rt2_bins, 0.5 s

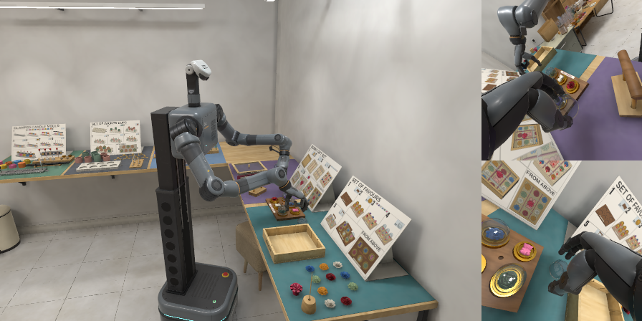R 590 -46 87, 0 -3 -100, 97 26 -1, 63, tips 17 7 124, 27 86 125, 6 87 124, -13 40 67. L 476 252 120, 0 1 -100, -5 100 1, 42, tips 16 -18 123, 26 -77 125, 6 -75 124, -14 -42 56. Base. Camera 652 -1449 871, -23 91 -35, 97 24 -1

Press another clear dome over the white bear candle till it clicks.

0 153 109 122 128 130 196 86 128 128 128 128 128 128 128 128 128 128 128 128 136 34 124 127 128 60 182 128 128 128 128 128 128 128 128 128 128 128 128 128 128 128
